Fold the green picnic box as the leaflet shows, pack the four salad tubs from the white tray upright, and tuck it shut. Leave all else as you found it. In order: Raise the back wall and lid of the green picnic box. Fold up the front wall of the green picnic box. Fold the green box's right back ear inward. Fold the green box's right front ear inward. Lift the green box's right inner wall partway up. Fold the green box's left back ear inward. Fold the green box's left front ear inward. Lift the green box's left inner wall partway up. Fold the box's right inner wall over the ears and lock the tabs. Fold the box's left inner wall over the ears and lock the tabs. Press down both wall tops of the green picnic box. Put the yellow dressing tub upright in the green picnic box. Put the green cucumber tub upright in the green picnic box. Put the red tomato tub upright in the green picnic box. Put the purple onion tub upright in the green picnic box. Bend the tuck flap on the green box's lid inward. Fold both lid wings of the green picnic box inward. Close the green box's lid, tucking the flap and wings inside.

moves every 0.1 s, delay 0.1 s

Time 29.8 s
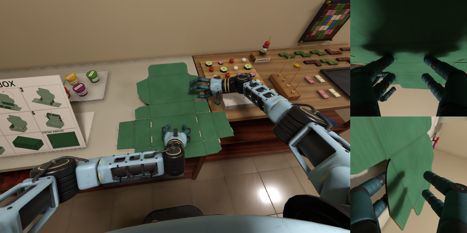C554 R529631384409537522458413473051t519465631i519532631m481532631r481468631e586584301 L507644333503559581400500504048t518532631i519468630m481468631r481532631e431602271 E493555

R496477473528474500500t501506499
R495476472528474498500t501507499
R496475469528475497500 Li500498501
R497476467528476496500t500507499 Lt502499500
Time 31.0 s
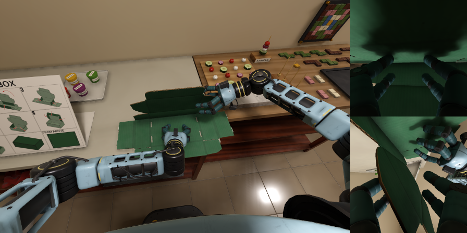C554 R531615347411545495500489401045t518471631i519532631m481532631r481468631e613578285 L507644334503558581400500504048t519532631i519468631m481468631r481532631e431602272 E493555

R503520457522496496500t500501500
R503519465517496497500t500500501
R502515476511497499500
R501510486506498500500 Lt501500500i500498501
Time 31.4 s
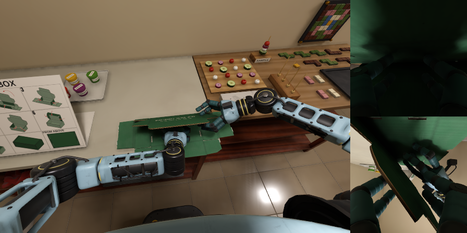C554 R532622333413550503505515401047t518469631i519532631m481532631r481468631e622573273 L507644334503558581400500504048t519532632i519468631m481468631r481532631e431602272 E493555

R500505493503499500500t500501499
hold
hold
R499500499
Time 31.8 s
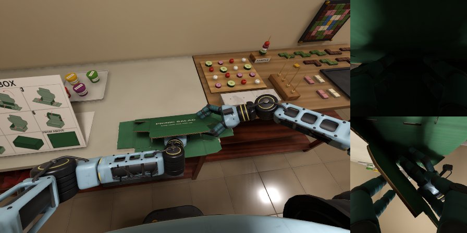C554 R533624331413549504506519402048t518468631i519532631m481532631r481468631e624573271 L507644334503558581400500504048t519532631i519468631m481468631r481532631e431602272 E493555

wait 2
R499498502498500500500
R499495505497501500500
R498489513493501500500
R496484522488502501500
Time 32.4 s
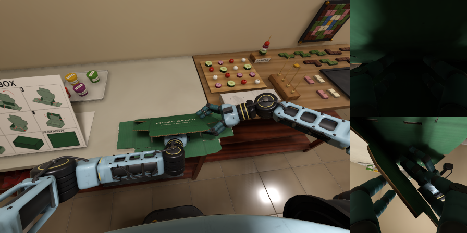C554 R532623332413549503506517402048t518468631i519532631m481532631r481468631e623573271 L507643334503558581400500504048t519532631i519468631m481468631r481532631e431602272 E493555

R495479534481503503500 Lt501500499i500498500
R494478545475505505500t501500500
R493483553471507506500
R493490557469509506500 Lt501500500
